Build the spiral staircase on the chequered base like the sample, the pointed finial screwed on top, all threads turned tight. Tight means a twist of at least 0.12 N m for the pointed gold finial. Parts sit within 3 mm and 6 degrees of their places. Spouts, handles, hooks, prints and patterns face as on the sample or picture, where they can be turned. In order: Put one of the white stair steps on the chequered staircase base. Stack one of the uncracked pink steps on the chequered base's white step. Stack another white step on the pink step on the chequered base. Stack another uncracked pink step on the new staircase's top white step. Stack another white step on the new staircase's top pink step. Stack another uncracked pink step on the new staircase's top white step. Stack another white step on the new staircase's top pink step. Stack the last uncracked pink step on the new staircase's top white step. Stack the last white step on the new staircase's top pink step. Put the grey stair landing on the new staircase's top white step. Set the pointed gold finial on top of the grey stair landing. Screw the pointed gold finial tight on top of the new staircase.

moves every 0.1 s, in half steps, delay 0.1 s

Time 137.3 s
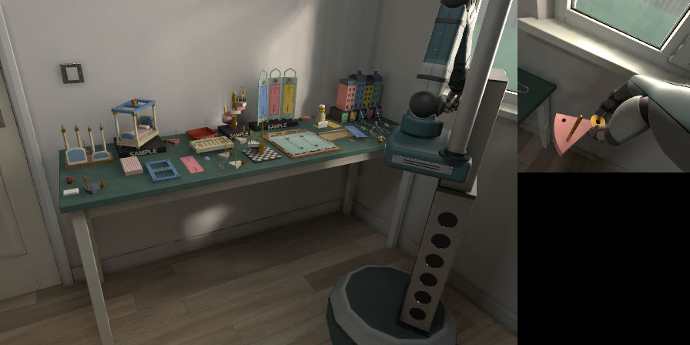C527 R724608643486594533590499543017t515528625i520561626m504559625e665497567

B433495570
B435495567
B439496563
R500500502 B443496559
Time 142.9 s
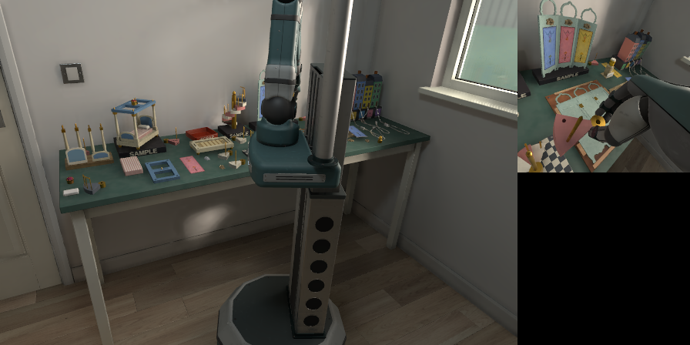C527 R536608636472594522558498581017t515528625i520561626m504559626e528497540

B531500500
B526500500
B522500500
B516500501
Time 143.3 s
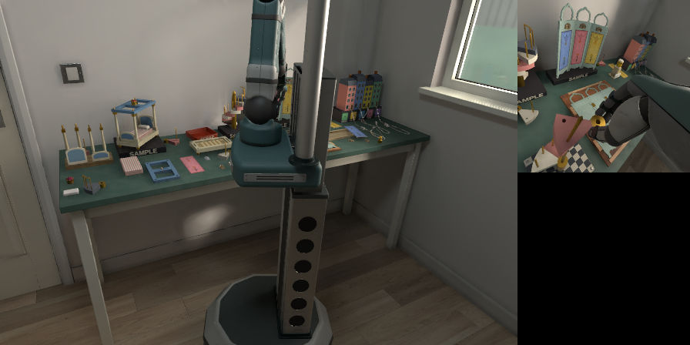C527 R523608636472594522558499581017t515528625i520561626m504559626e514497539

B510500501
B505500501
hold
hold
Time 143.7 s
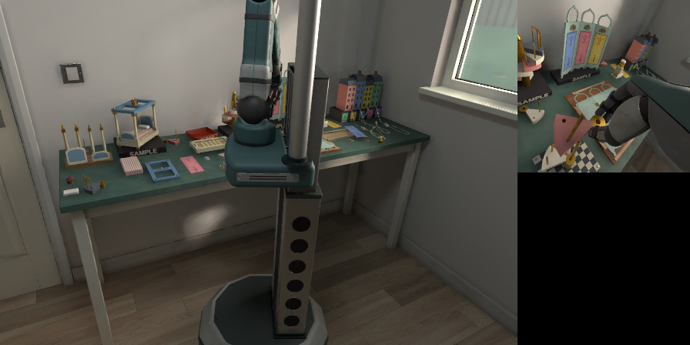C527 R519608636472594522558499581017t515528625i520561626m504559626e508497539

B500500500
B506500502
B516500507
B523500511
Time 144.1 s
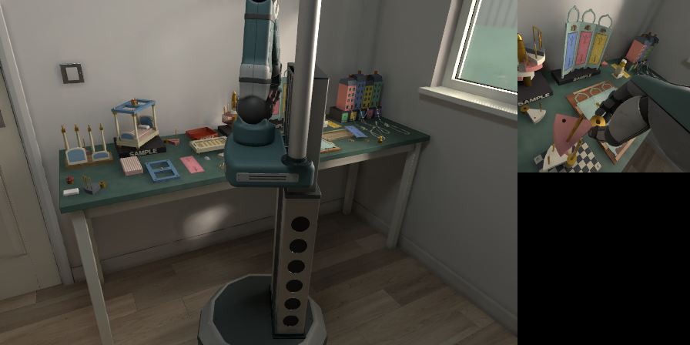C527 R517608635472593521558499582017t515528625i520561626m504559626e508497539

B520500509
hold
hold
hold
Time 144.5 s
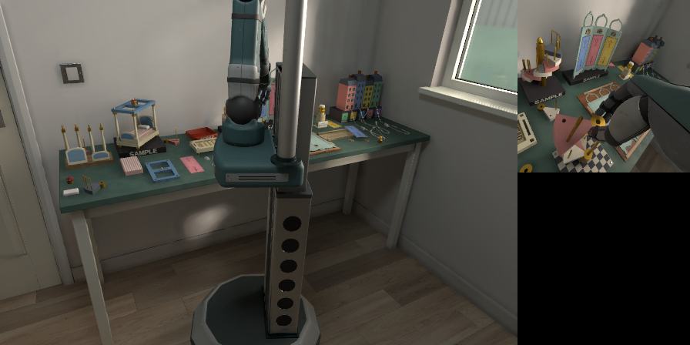C527 R508608635472594521556498583017t515528625i520561626m504559626e500497538

hold
hold
hold
R508506498499498497500
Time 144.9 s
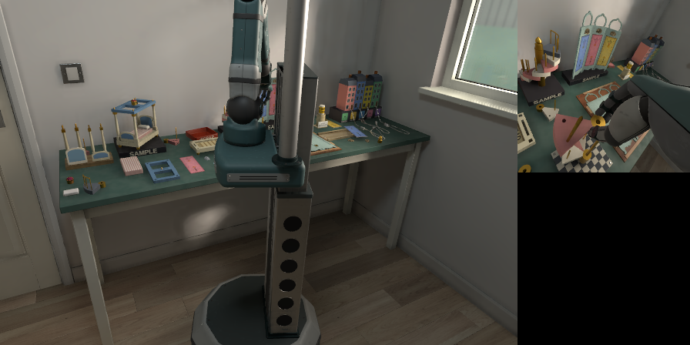C527 R508608635472594521556499583017t515528625i520561626m504559626e500497538

R512514496497496493500
R516518496495494492500
R518520497496494491500
R515516498496494491500
